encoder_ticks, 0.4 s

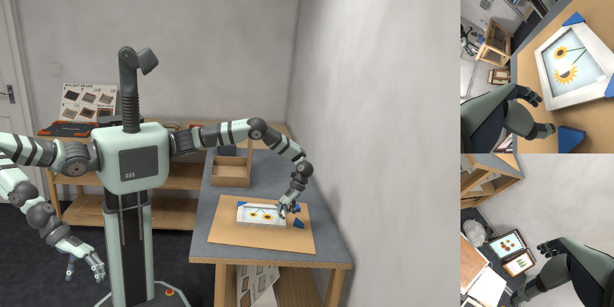R joints 158 61 7 125 11 1 -97, 481 -261 159, 35 -5 -94, 59 78 18, 81, tips 13 -10 103, 18 89 104, 3 90 105, -11 90 102. L joints 123 47 -42 63 -64 -55 -105, 378 545 68, 13 18 -98, 7 98 19, 44, tips 12 -11 105, 20 -68 105, 6 -68 105, -8 -34 56. Torso joints 741. Base. Camera 1278 -325 831, -78 49 -38, 51 86 5
3849,2743,2122,3468,2176,2056,945,81,13,-10,103,18,89,104,3,90,105,-11,90,102,3443,2580,1573,2768,1315,1423,854,44,12,-11,105,20,-68,105,6,-68,105,-8,-34,56,741,0,0,2048

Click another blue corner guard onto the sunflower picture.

3850,2742,2122,3467,2177,2055,947,81,13,-10,103,18,89,104,3,90,105,-11,90,102,3215,2717,2072,2420,1630,1035,726,46,13,-10,105,20,-69,105,5,-68,105,-8,-34,56,740,0,0,2048
